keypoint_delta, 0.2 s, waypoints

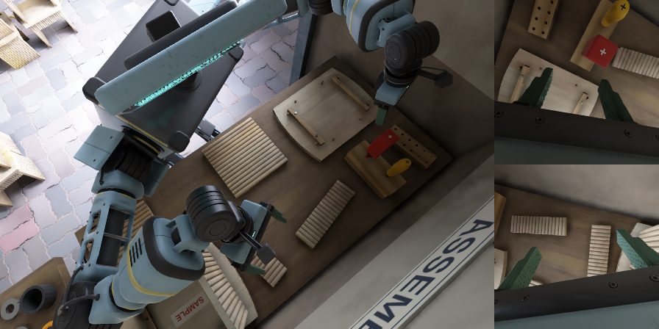R 16 585 19, 49 85 -21, -43 3 -90, 110. L 346 611 364, 20 97 -14, -63 2 -78, 66. Base. Camera 880, -6 94 33, 100 6 0

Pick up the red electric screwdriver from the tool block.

R500500500 L507505483483499501501501484 B500500500
